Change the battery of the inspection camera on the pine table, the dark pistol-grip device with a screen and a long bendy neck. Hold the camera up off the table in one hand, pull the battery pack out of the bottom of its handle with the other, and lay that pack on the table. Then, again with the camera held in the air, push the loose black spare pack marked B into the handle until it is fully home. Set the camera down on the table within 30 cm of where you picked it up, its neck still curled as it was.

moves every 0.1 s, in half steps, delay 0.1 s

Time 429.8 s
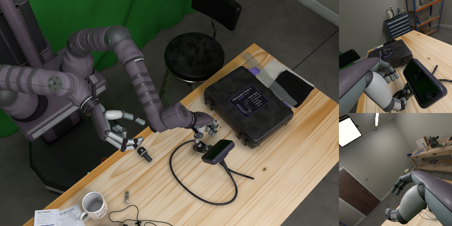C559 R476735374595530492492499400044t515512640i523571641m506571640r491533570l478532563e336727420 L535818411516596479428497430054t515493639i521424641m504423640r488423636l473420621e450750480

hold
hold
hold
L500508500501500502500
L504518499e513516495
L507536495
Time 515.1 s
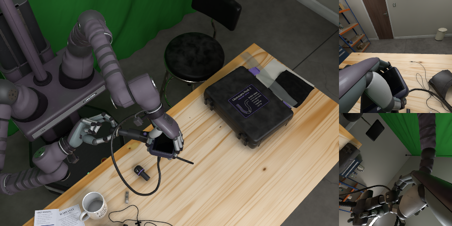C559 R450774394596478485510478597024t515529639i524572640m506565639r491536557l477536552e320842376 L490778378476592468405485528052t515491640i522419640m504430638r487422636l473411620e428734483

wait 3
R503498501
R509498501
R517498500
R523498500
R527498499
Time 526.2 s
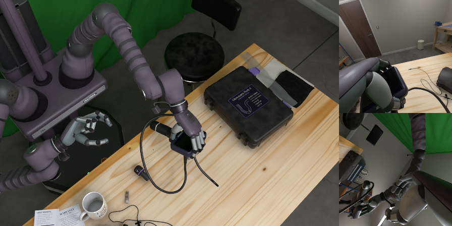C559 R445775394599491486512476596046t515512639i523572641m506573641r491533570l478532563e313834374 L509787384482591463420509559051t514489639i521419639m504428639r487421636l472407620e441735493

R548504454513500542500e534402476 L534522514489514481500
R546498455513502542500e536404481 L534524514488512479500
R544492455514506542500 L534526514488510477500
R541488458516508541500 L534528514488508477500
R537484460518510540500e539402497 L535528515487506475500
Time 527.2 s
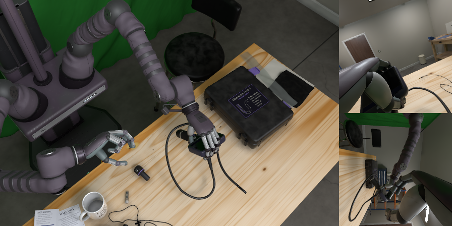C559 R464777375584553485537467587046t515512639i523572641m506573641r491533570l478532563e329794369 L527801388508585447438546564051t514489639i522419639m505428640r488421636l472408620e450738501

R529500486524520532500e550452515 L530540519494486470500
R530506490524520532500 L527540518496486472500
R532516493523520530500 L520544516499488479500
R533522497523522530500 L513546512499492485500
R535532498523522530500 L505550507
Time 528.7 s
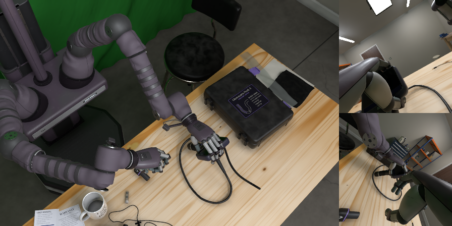C559 R485810376516599497591486540046t515512639i523572641m506573641r491533570l478532563e367778384 L536824392534577445445563555050t515489639i521419639m505429640r488421636l472408620e450744489

R522570526503512522500 L496506501
R512540515 L496500501r500505500l501503500
R503518508500502506500 Ll501504501
L499500503
hold
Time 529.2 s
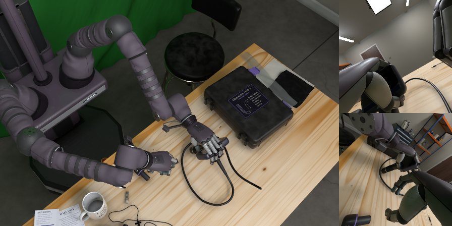C559 R489824381500600500595500532046t515512639i523572641m506573641r491533570l478532563e378782389 L536826392534577446445563555041t515483638i521422638m505432639r488424636l473408620e451745488

Lt503460488r500505499
hold
hold
hold
R496498499
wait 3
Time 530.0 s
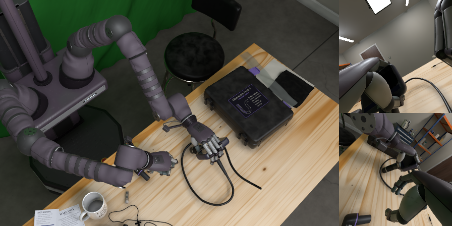C559 R489824381500600500595500533046t515512639i523572641m506573641r491533570l478532563e378782389 L536826392533577446445562556041t515483638i521422638m505432639r488425636l473408620e451745488

L498500501
L500502500502500499500
R498498501 L501502497504498501500
L501504497506498500500
L502506495507496502500
L503506497509496501500
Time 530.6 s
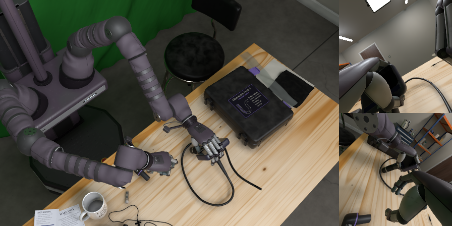C559 R489824381500600500595500532046t515512639i523572641m506573641r491533570l478532563e378782389 L536826392533579448444560557041t515483638i521422638m505432639r488425636l473408620e450745486

L504506494509496501500
L502506495508498499500
L504506492508498499500
L504506494509498501500
L504506494509496501500
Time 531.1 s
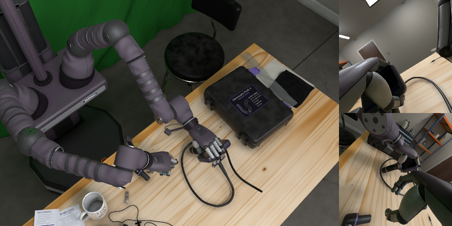C559 R489824381500600500595500533046t515512639i523572641m506573641r491533570l478532563e378782389 L537828391532583454441555559041t515483638i521422638m505432639r488425636l473408620e448746483

L504504494508496499500
L502504493508496499500
L504506492508496499500
L504504494508498499500
L502504495506498500500
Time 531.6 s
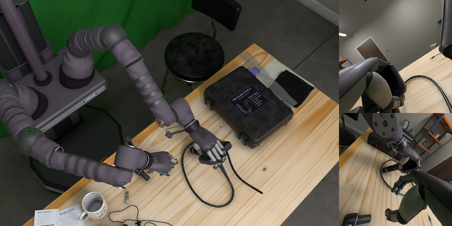C559 R489824381500600500595500533046t515512639i523572641m506573641r491533570l478532563e378782389 L538829390531586460439550561041t515483638i521423638m505432639r488425636l473408620e446747478

hold
hold
Lt501461488i500522498m499503499l500503500
hold
hold
Rt505502501i501505501
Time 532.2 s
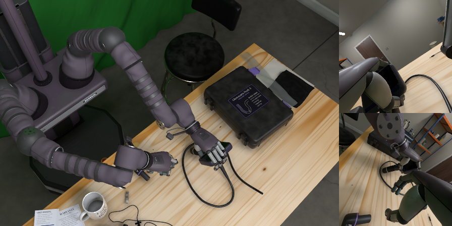C559 R489824381500600500595500533046t515512639i523572641m506573641r491533570l478532563e378782389 L539830389531587462438548562041t515483638i521422638m505432639r488425636l473409620e445748476

Rt532518499i502526501m500515504r500498508l500499501 Lm499503499l501504501
Rt557546486i503560490m500544505r499506539l499498517 L499500503503500497500
Rt556570465i503573474m499573493r494556567l491526551
Rt523580450i501551475m498570479r489621537l481580548
Rt490563457m498549472r491615502l482599516
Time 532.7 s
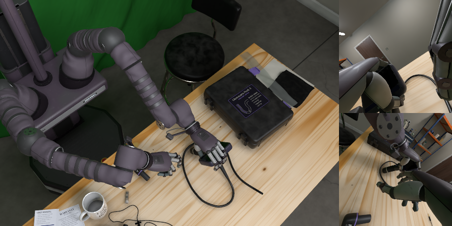C559 R489824381500600500595500532055t580568617i527643626m506634642r486561631l473540603e378782389 L539830389531587463438548562041t515483638i521422639m505432639r488425636l473409620e445748476

Rt481535475i500510490r499565478l490571487
Rt488512492i500505495m499507494r502513490
Rt498495507i501494506m500476517r502492506l500502498
Rt491486516i502477519m500404522r504434521l504470515
Rt481480519i503470522m501369474r508383488l513418505
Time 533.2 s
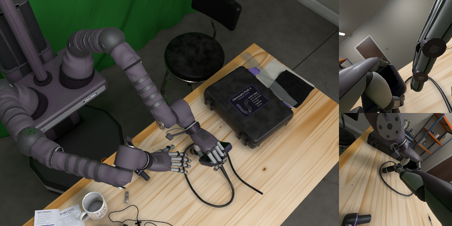C559 R489824381500600500595500533024t564613589i527652618m504651632r483647624l458627605e378782389 L539830389531587463438548562041t515483638i522422639m505432639r488425636l473409620e445748476

Rt472479513i502477515m501400429r508393438l518406465
Rt479489505m501460434r506446428l514438442
Rt490494502i500490505l507484452
Rt498497501m500500492r500500490l502501479
Rm500502494r500502493l501501492
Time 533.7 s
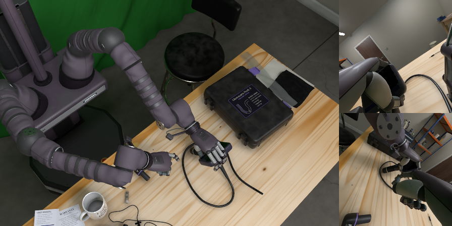C559 R489824381500600500595500532000t535592605i530621639m506529573r492528567l478530561e378782389 L539830389531588463438548562041t515483638i522422639m505432639r488425636l473409620e445748476

R503502501499498498500
R511512502496496495500t499499500
R525526504493492492500
R537540508490488489500
R546548510488484485500 Lt500461489r500505499l501503500
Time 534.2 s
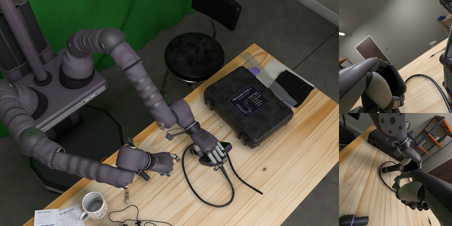C559 R492827381503600497594498535000t534589606i530618640m505531567r492530561l478530556e379783389 L539830389531588463438548562041t515483638i522422639m505432639r488425636l473409620e445748476

R549552508486482484500
R544552506488484485500
R536552507489486487500
R523548505
R511546502496494495500
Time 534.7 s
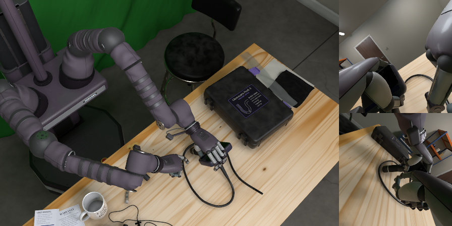C559 R502839382514599490588492547000t534589606i530618640m505531567r492530561l478530556e385792392 L539830389531588463438548562041t515483638i522422639m505432639r488425636l473409619e445748476

R504542501497498497500
R500542500
R496540501
R494538502
R490530501 L501498502
